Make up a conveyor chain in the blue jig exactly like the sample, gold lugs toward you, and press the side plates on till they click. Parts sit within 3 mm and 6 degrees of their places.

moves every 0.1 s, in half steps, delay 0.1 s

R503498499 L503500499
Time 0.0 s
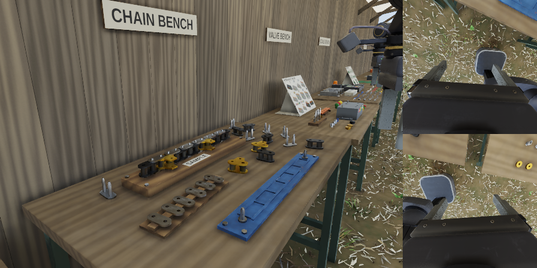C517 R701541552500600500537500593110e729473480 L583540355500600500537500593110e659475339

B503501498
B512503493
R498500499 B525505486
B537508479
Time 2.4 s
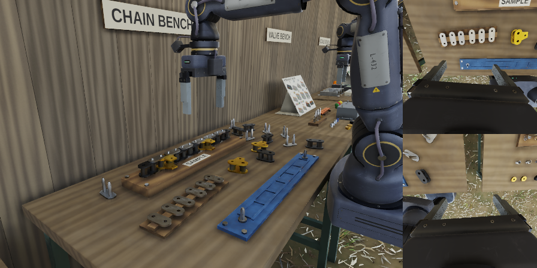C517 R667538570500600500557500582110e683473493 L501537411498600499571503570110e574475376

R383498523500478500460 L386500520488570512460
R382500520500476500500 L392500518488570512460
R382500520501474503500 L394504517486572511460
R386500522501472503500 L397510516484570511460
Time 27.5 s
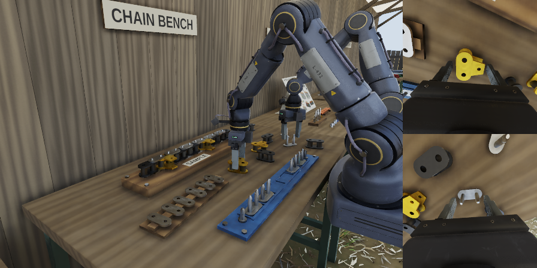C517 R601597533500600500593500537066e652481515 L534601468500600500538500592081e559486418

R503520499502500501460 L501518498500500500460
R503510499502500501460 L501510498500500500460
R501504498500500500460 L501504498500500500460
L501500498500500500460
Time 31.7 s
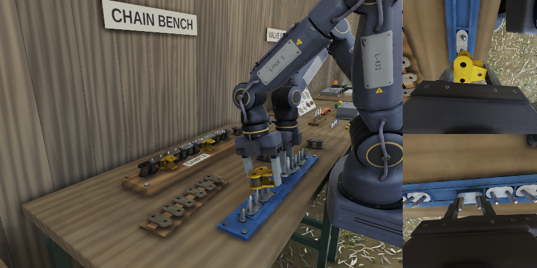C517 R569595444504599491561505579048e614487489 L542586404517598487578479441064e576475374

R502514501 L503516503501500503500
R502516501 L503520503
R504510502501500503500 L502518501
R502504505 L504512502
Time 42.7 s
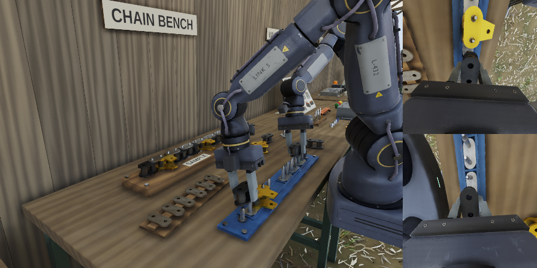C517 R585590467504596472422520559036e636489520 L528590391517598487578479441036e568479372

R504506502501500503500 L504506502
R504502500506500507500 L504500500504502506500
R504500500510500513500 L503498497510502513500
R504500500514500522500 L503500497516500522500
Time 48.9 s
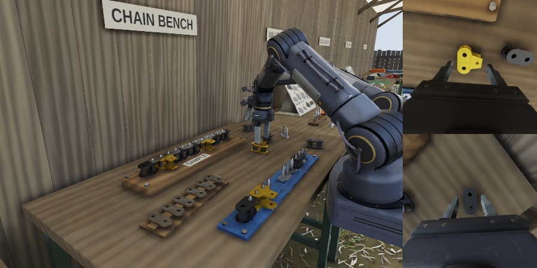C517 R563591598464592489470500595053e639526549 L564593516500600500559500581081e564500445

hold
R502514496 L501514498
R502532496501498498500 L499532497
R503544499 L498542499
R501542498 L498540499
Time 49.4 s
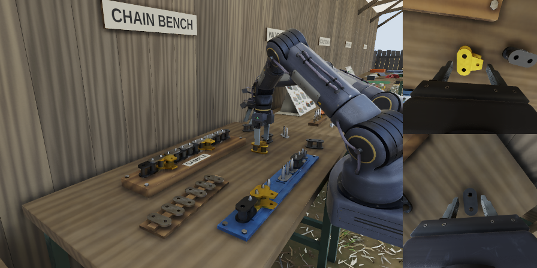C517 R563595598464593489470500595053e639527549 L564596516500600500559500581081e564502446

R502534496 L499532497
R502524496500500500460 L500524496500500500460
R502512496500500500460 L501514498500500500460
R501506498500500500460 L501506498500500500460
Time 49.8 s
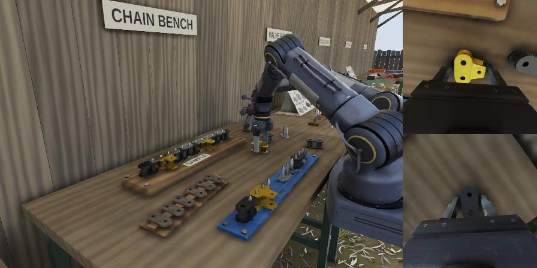C517 R563603598465593489469500595053e638531550 L564603517500600500559500581081e563505449

R501500498500500500460
R500498496500500500490 L500498496500500500460
R500498496500500500490 L499498497500500500490
R500498496500500500490 L499498497500500500490
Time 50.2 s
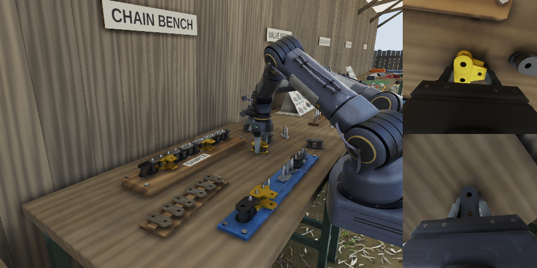C517 R563603598464593488469500595036e638531550 L564604517500600500559500581064e563505449

L501498498500500500490
R500494496 L502494496500502500500
R503466488501498498500 L502466490501514498500
R506432476501494498500 L504434480500528496500e486476468
R514410447499490497500 L509416454498544495500e480462447
R525416419497486497500 L514418428496558494500
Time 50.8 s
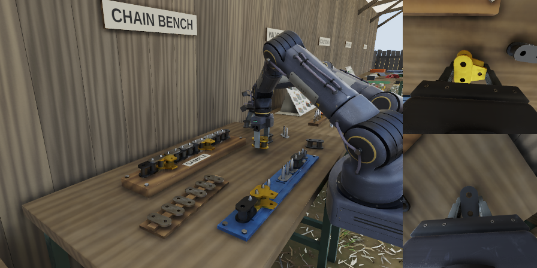C517 R563597596466593488468500595036e639526549 L564598515502600499567499575064e562502445

R533436394496484494500 L519434408497566492500
R535460380496484494500e551428472 L519456397498570490500
R536480374496482494500 L521476393499572488500
R536492374493480495500 L520486395499572487500
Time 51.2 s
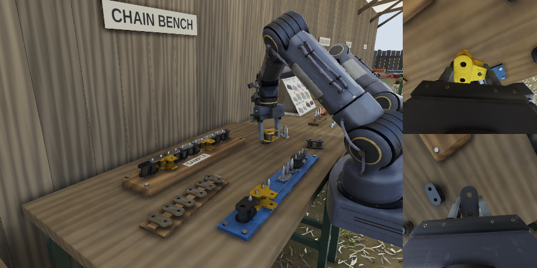C517 R569584576471594483458503591036e650509543 L568585497506600496593496537064e557493429

R538496370493480495500 L522492391499572487500
R538498370493478495500 L521496389501570487500
R538496370493478495500 L523498388501568487500
R536496374493480495500 L521498393504562486500
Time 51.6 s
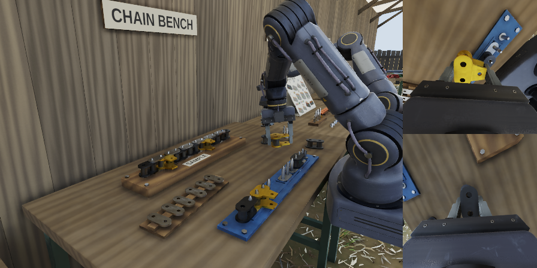C517 R578583546478594474443509582036e658498537 L572583472512599491597486479064e554488411

R537498372493480497500 L519498403503554488500
R538498370493480497500 L517500416502542490500e503492438
R538496375493480497500 L513508440501528494500
R535496376493482497500 L508518462500520496500
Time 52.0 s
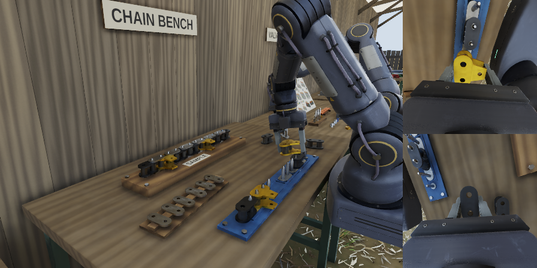C517 R586583519485593467433515572036e662490530 L576583453516598488582480446064e554485396

R534498377493484497500 L504514482
R534498384492486499500
R532496398494486499500
R527498414494490499500 L503496499502500501500
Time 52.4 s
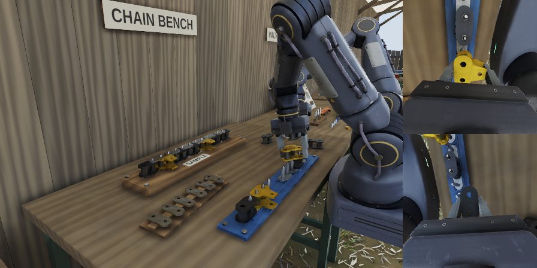C517 R593583493491592461425519563036e663486525 L577586450517598487578479441064e553485394

R517508436496492500500
R511518459e484510512
R507514479498498499500e487510514
Re495506507
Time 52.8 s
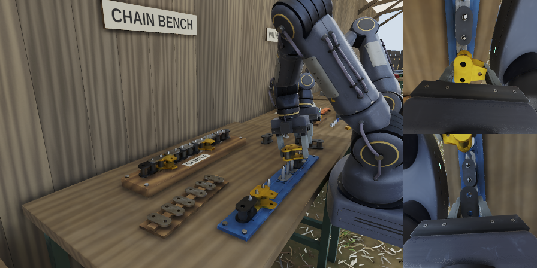C517 R596586481493591459422521559036e661486524 L577586450517598487578479441064e554485393

hold
hold
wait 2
R500498500 L500498500
R501500503
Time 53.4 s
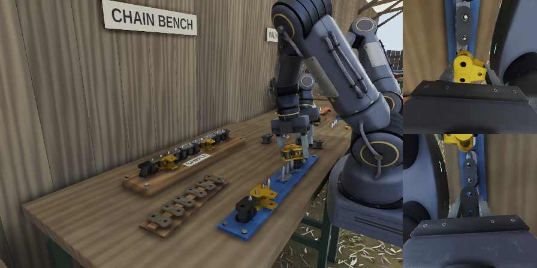C517 R596586481493591459422521559036e660486525 L577586450517598487578479441064e554485393

L502498501
hold
hold
L501498498
R501502498 L501504498
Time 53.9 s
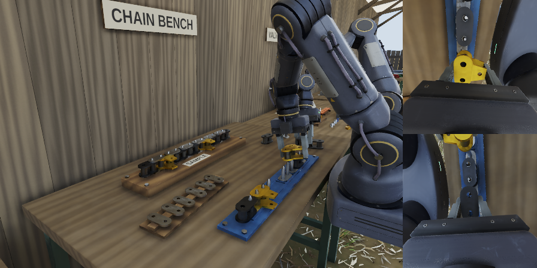C517 R596587482493591459422521559036e660486525 L577586450517598487578479441064e554485394

R499510497 L501514498
R499516497499500502500 L501520498
R501518498 L499520497
R503516499 L500516500
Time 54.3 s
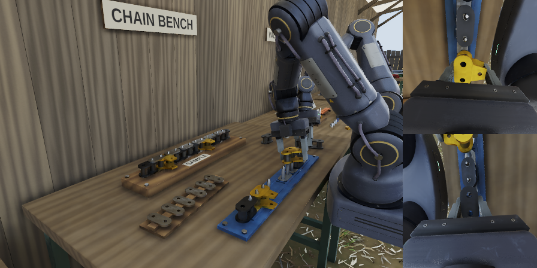C517 R596588481493591459422521559036e658487526 L577588450517598487578479441064e552486395

R503508499 L502508501
R503502499503500503500 L503504499502500505500
R503500497507500510500 L503502497507500510500
R503500497514500517500 L503504497512500516500
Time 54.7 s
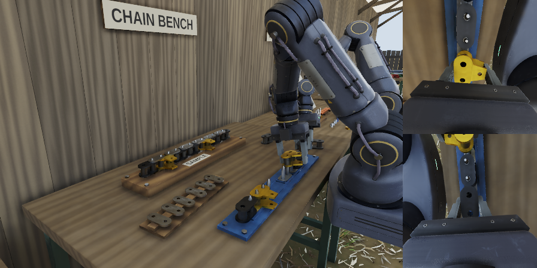C517 R596591481492591459422520559036e657488527 L577592450515598488578480441064e551487397

R503500497520500524500 L502504496517498525500
R503500497516500522500 L501502498518500523500
R503498499508500512500
hold
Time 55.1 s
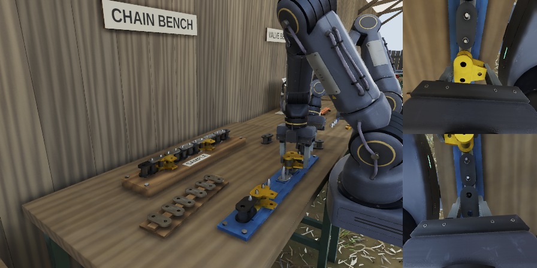C517 R596592481480593468420503560036e661483521 L577593450502600497580497440064e558482395

hold
hold
R501510498 L503510499
R501524498 L503524499
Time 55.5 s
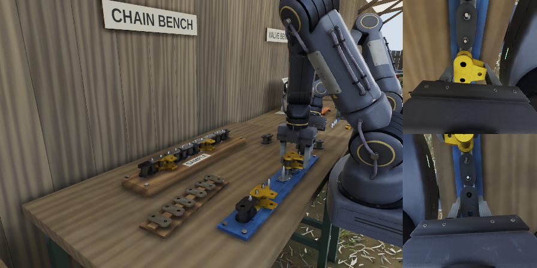C517 R596592481477593470420500560036e662483521 L577593450500600500580500440064e558482395

R501528498 L501528498
R503526499 L501524498
R503518499 L501518498
R501514498502500501510 L503514499500500500510
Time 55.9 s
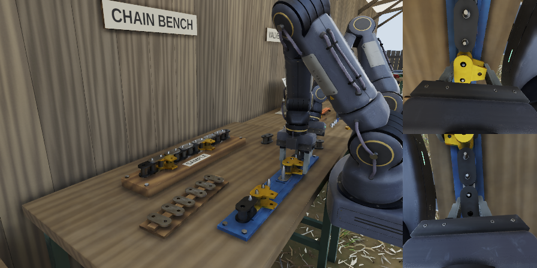C517 R596597481477593470420500560036e656485523 L577598450500600500580500440064e555484400

R501506498502500501509 L503506499500500500509
hold
hold
L501500498500500500500
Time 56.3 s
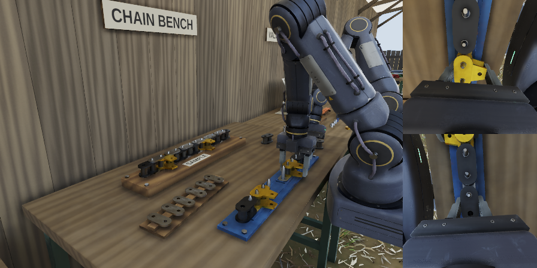C517 R596600481477593470420499560037e654486523 L577601450500600500580500440065e554485401

hold
R501494498 L501494498
R503468499 L501468498
R502436501 L501436498
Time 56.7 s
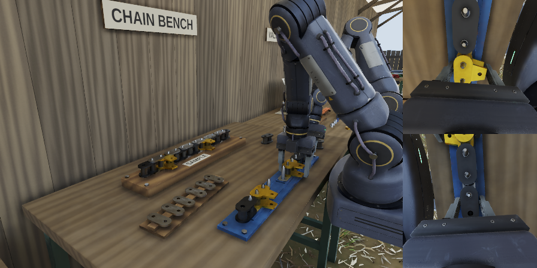C517 R596600481477593470420499560045e654485523 L577601450500600500580500440073e554485401

R503412508501502498500 L495412496500496500500
R504408521500506496521 L479408493500488500466
R506440560501512492500 L441440485500472500500
R510478596503520488500 L405478478500456500500
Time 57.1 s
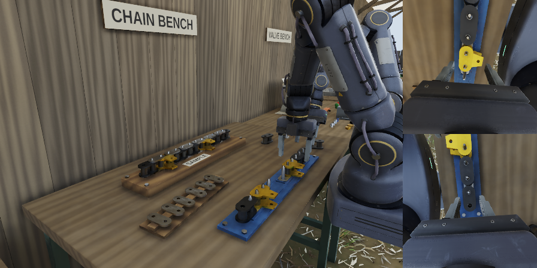C517 R597583484478593471421500562045e669480515 L575584449500600500582500443073e563479388

R510498616503528484500 L387498474500442500500
R513500619505532483500 L386500472500436500500
R514500622507536484500 L388500471499432502500
R515502620510538483500 L392500472499432502500
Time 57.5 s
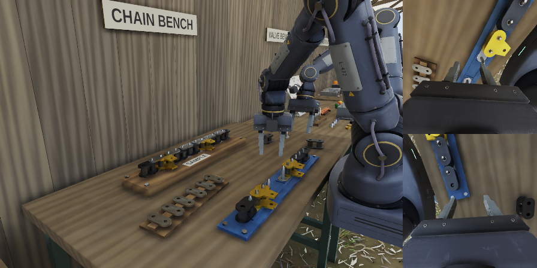C517 R599581506483596477435506575066e673480514 L553582444501600500598499478042e565479381

R514502622510540483500 L392500472499428502500e475516498
R514500618510538483500 L396500474500430500500
R515500620511540485500 L392502472500428500500
R515500616510538487500 L394504473500432500500
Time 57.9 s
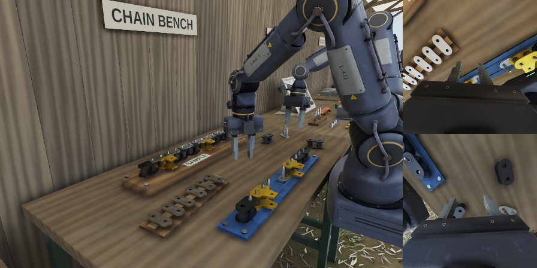C517 R602581532490599487459508591066e671482519 L530582439501600500595499530039e561482380

R515500616512534488500 L396514474499436502500
R512502608511530490500 L406526476499444502500
R510510592510524491500 L426542480499454502500
R509522574507520494500 L447550486500462500500
